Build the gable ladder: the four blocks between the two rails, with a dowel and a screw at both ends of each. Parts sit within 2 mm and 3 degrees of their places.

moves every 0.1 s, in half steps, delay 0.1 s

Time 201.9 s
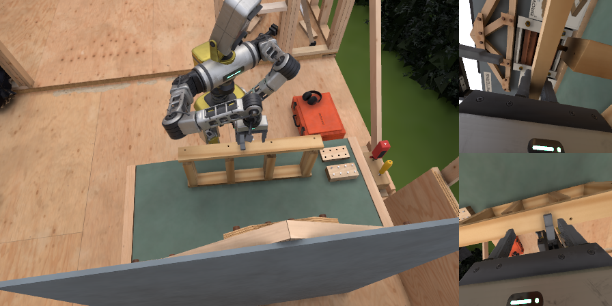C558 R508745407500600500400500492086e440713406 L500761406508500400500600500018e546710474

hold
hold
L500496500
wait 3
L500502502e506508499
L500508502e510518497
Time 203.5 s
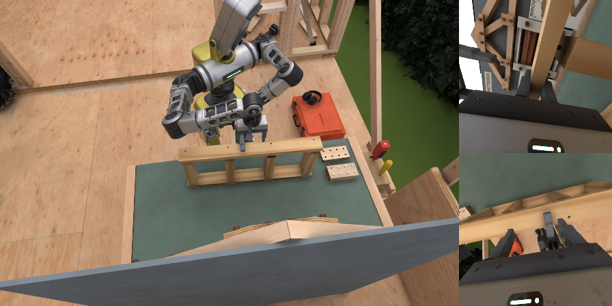C558 R508745408500600499400500492086e440714406 L500764406508498400500600498018e550719472

hold
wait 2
L500518500e504512497
L500512500e510516499
L500506500e512514500
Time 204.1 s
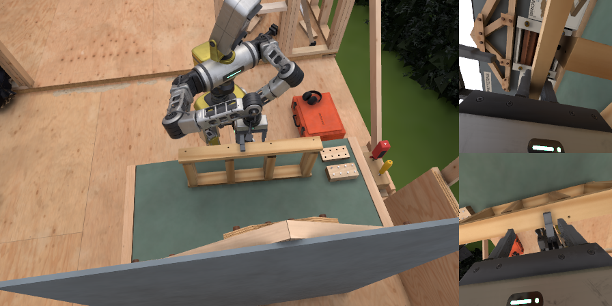C558 R508745408500600499400500492086e440714406 L500764406508498400500600498018e551720472

L500500500e514512502
hold
L500498500500500500525
hold
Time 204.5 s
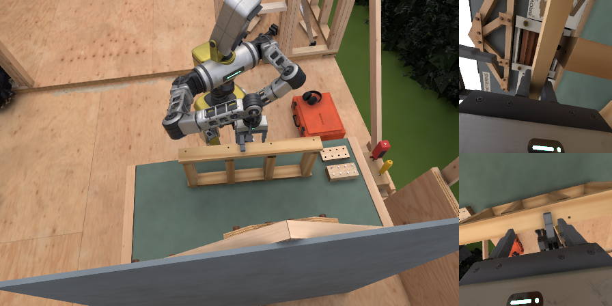C558 R508745407500600500400500492086e440714406 L500764406508500400500600500018e554722472

hold
R500500500
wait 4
L500500502
L499500508
L499500518
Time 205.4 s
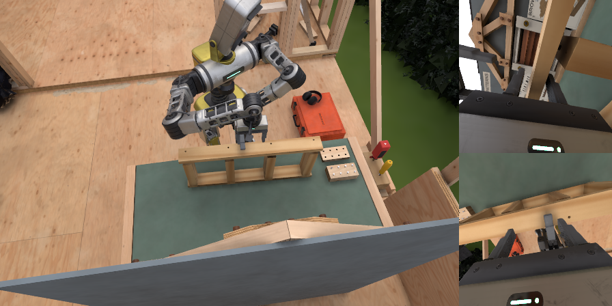C558 R508745408500600500400500492086e440714406 L500764406508500400500600500043e554722472

L497500537
L497502551
L496502559e494498499
L496500557
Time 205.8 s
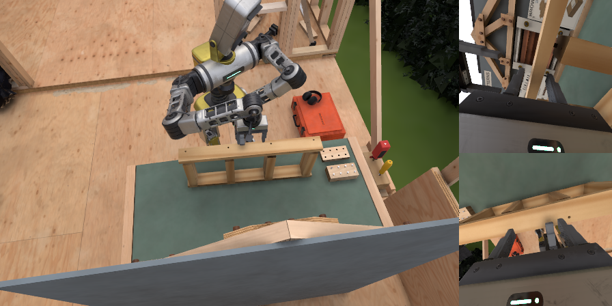C558 R508745408500600500400500492086e440714406 L500764415508500400500600500043e554722472

L496500543
L498500527
hold
L498500502
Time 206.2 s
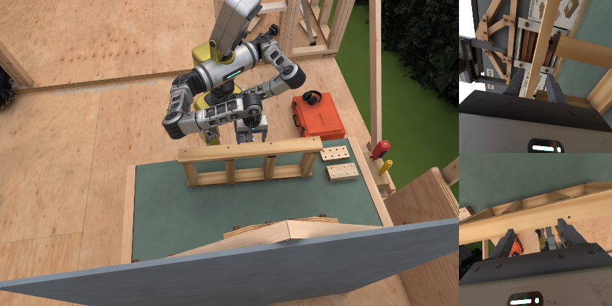C558 R508745408500600500400500492086e440714406 L499764423508500400500600500043e553722472

hold
L500500500
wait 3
L502502500
hold
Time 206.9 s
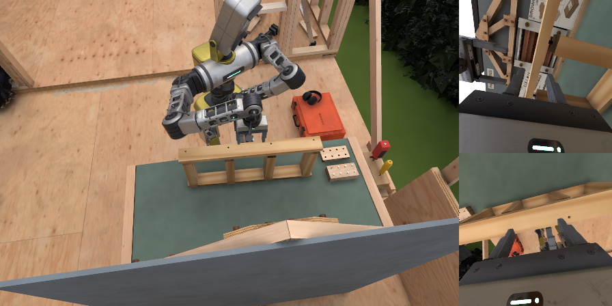C558 R508745408500600500400500492086e440714406 L499764423508500400500600500043e553722472

L500502500
hold
hold
B500500495
B500500481
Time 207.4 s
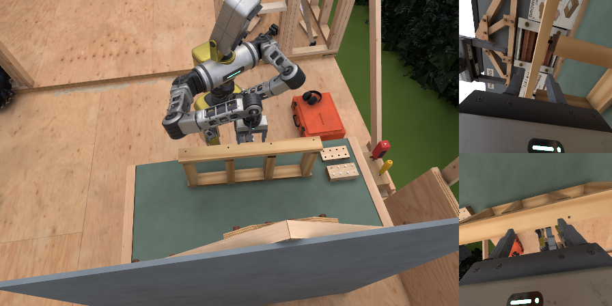C558 R508745408500600500400500492086e440714407 L499764423508500400500600500043e553722472

B500500462
R496500499 L496500499 B500500449
B500500446
B500500454
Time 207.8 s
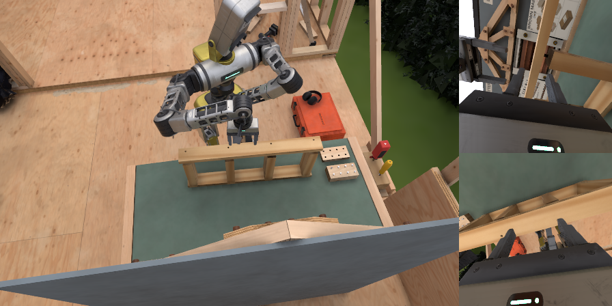C558 R497745405500600500400500502086e430714410 L490764421498500400500600500043e548722465

B500500470
hold
R504500499 L504500499
hold
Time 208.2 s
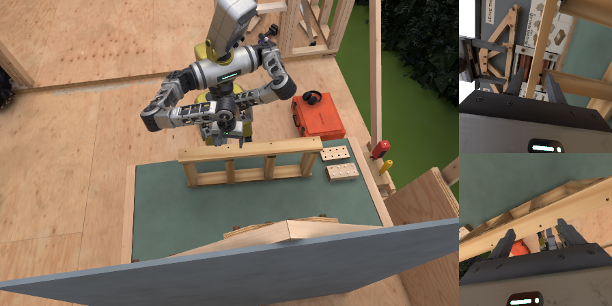C558 R486745403500600500401500511086e419714415 L480764420489500401500600500043e543722458

hold
hold
R490504499500498500460 L500486500500500500460
R478510501500496500460e475496506 L502470500500500500460
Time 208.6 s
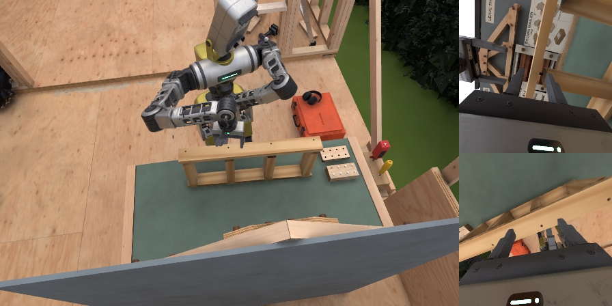C558 R487745403500600500401500511086e420714415 L481764420489500401500600500043e543722458

R458518502500492500460e451492513 L506452499502498502462
R440526502500488500460e434494519 L512440498507494505500
R424534503500486500466e420510521 L526448496512488510500
R416536504500484500500 L538468495514482516500
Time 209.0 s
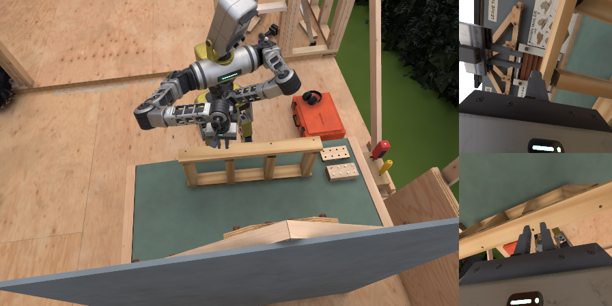C558 R479748404500600499400500505004e411713417 L482755420491502400498600502000e548717461

R420536503500486500500 L545488492519478520500
R430532502502488500500 L549500491521478521500
R450522501500490502500 L553506491521476521500
R470512502500494502500 L553508491521476521500
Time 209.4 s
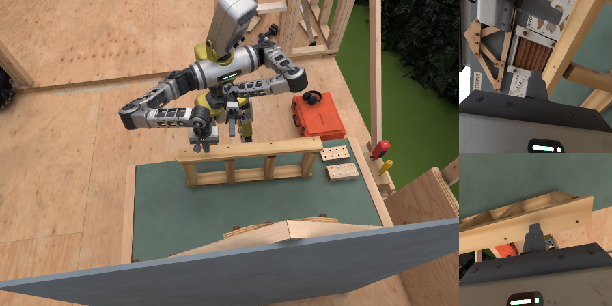C558 R462756404501600500400500495000e394719422 L491751418504515401484598514000e556718463

R488506502 L553508493521476521500e534512511
L551506493521476521500
L550506495523476521500
L550506495523476523500
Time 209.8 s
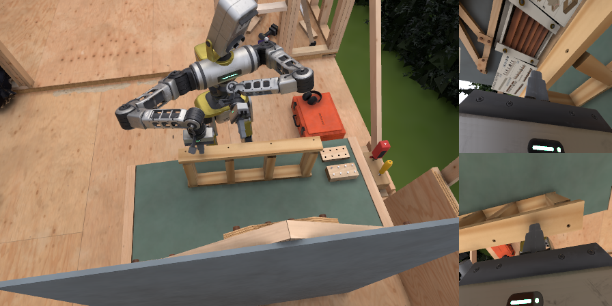C558 R458757405500600500400500492000e391721424 L502752417518532407466591525000e563721465

L552506495521476523500
L550506495521476521500
L548506495521476521500e522500515
L548506495523476521500e523480521
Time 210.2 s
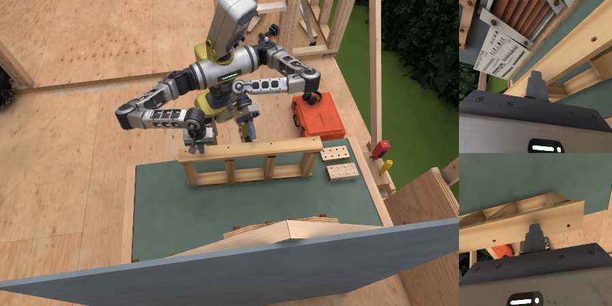C558 R458757405500600500400500492000e391721424 L513754416526551418447579531000e570724468

L548506495523476521500e525486521
L548504495521476521500
L546506496521476521500
L548506497521476521500
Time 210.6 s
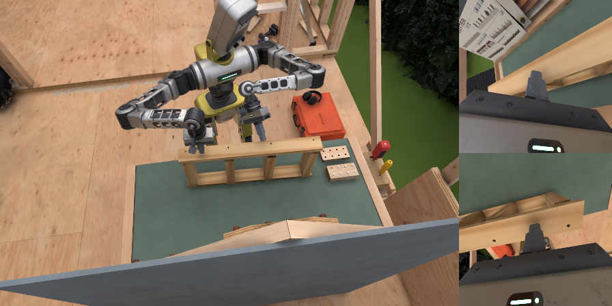C558 R458757405500600500400500492000e391721424 L523755415530568433430563532000e575723472

L546506498523476521500
L546504498523476521500e516494516
L546504498521476521500e515482518
L544502498521476521500e514490516
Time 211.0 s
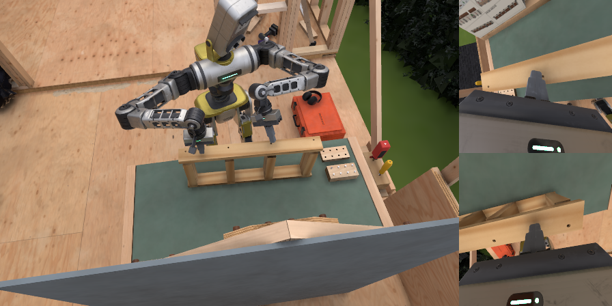C558 R458757405500600500400500492000e391721424 L534756414528584453414544526000e580723476

L544504498521476521500
L544504498523476521500
L544502496523476521500
L544502496521476521500e505496505
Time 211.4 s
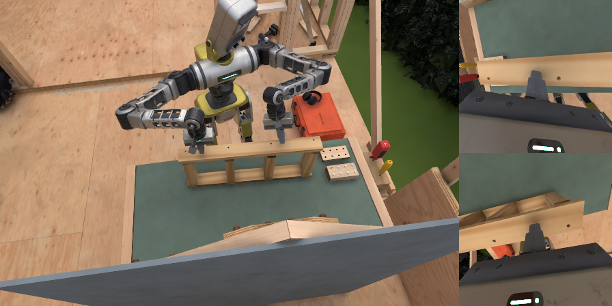C558 R458757405500600500400500492000e391721424 L543757414522593470406528517000e582724477

L542504498521476521500e505486509
L542502498521476521500
L538500497519478522500
L534502497519482518500e495498497
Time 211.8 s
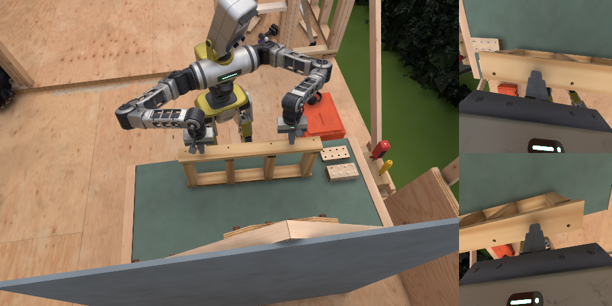C558 R458757405500600500400500492000e391721424 L552757413510599488401511503000e583723478

L524500499514486512500e494488497
R498500500 L514500498507490507500e496488499
R498510500 L508510499
R500520500 L504520499
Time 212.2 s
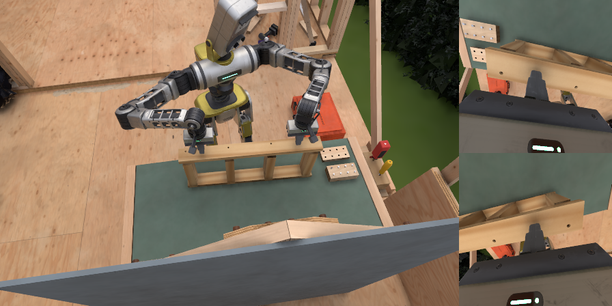C558 R458757405500600500400500492000e391721424 L557757412500600499400500493000e582721478

R500526498 L502528500502500500500
R500528498 L500530500
R500530500 L498530500500500500500
R500536500 L498536500
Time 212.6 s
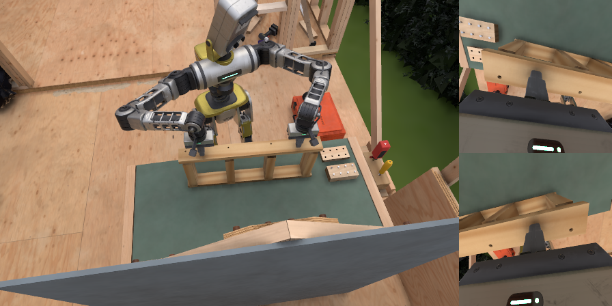C558 R458762404500600499400500493000e390723424 L558761412500600500400500492000e582724478

R500544500 L500544498
R500548500 L500550498
R500552500 L500554498
R500554500 L500556498
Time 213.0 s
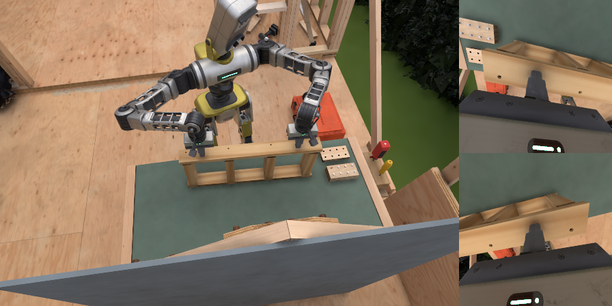C558 R458764405501600498400501493000e390724424 L558764412500600498400500492000e583725478

R500556500 L500558498
R500560498 L500560498
R503504492502500500510 L503504492502500500500
R503504490502500500505
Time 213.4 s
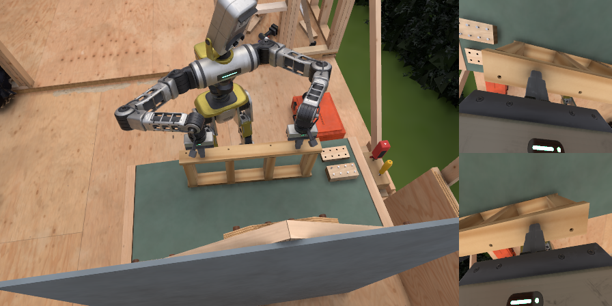C558 R458765405501600497400501493000e389725424 L558765413501600497400500492000e584726478

hold
hold
hold
R502494502500500502500 L500494500
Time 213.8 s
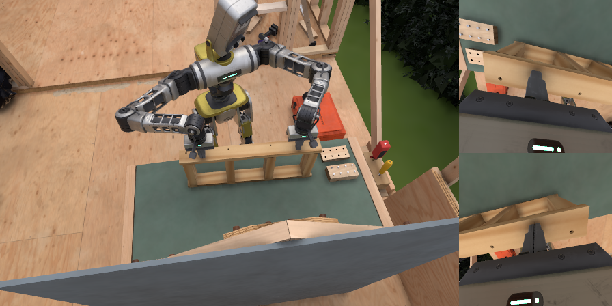C558 R458765403501600498400501493000e389725424 L558765412501600498400501492000e583726478

R503482506502500502500 L501482504502500502500
R513470506 L509472505
R527470506502498502500 L519472505
R556482508 L543486506
